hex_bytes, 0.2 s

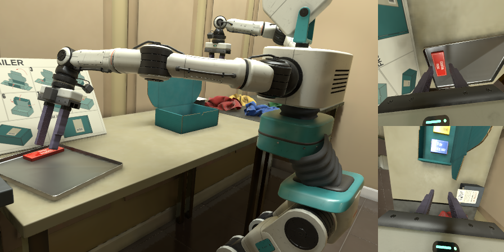R 140 123 1437, -1 100 0, -74 0 68, 46. L -395 295 781, -17 93 -33, 89 0 -46, 51. Base. Camera 334, 2 26 97, 100 -8 0

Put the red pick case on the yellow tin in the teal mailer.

800800800800800800A4C83880389B800800800991800800800
